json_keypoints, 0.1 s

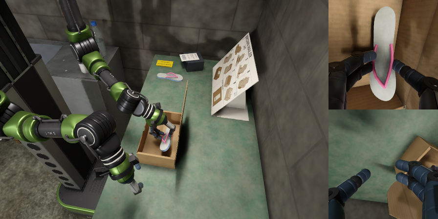R 445 -259 193, 21 21 -96, -52 85 7, 40, tips 0 -29 145, 12 27 146, -12 28 146. L 494 -8 77, 34 0 -94, 94 -1 34, 25, tips 0 21 144, 12 -19 146, -12 -23 147. Base. Camera 577 -500 804, -12 65 -75, 99 17 0
{"right": {"points": [420.0, -283.9, 307.6, 460.4, -284.4, 190.7, 429.3, -233.8, 194.9], "thumb": [0.0, -29.1, 145.3], "index": [11.5, 27.4, 146.2], "middle": [-11.5, 27.6, 146.2]}, "left": {"points": [452.9, -8.1, 189.5, 515.1, -7.9, 84.4, 473.2, -7.5, 69.1], "thumb": [0.0, 20.6, 144.4], "index": [11.5, -19.0, 146.1], "middle": [-11.5, -23.1, 146.8]}, "base": [0.0, 0.0, 0.000]}

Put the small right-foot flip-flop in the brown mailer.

{"right": {"points": [420.0, -283.9, 307.5, 460.5, -284.5, 190.6, 429.1, -233.7, 194.8], "thumb": [0.0, -29.3, 144.9], "index": [11.5, 27.8, 146.2], "middle": [-11.5, 28.0, 146.2]}, "left": {"points": [455.8, -7.5, 157.8, 511.1, -7.5, 50.2, 483.3, -7.2, 40.0], "thumb": [0.0, 11.1, 141.3], "index": [11.5, -13.2, 143.9], "middle": [-11.5, -9.6, 142.7]}, "base": [-0.1, -0.1, -0.001]}
